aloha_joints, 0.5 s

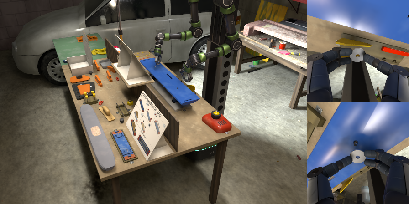R joints 8 -17 109 38 -72 117, 400 -194 147, 2 5 -100, -64 -76 -5, 24, tips 0 -20 129, 12 21 130, -12 21 130. L joints -5 -28 110 45 -73 94, 289 119 106, 3 -8 -100, 17 -98 8, 23, tips 0 20 128, 12 -20 130, -12 -21 130. Torso joints 837. Base. Camera 1305 1803 1154, -33 -77 -54, -92 40 -1
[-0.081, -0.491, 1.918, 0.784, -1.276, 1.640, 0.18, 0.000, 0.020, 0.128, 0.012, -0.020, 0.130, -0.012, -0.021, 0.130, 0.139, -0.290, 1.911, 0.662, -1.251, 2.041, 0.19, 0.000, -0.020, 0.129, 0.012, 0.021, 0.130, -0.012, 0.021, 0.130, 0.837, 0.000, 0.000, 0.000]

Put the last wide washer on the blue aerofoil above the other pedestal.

[0.310, -0.274, 1.872, 0.807, -1.663, 1.475, 0.07, 0.000, 0.015, 0.126, 0.012, -0.017, 0.129, -0.012, -0.017, 0.129, 0.139, -0.289, 1.909, 0.661, -1.251, 2.041, 0.07, 0.000, -0.015, 0.127, 0.012, 0.017, 0.129, -0.012, 0.017, 0.129, 0.837, 0.000, 0.000, 0.000]
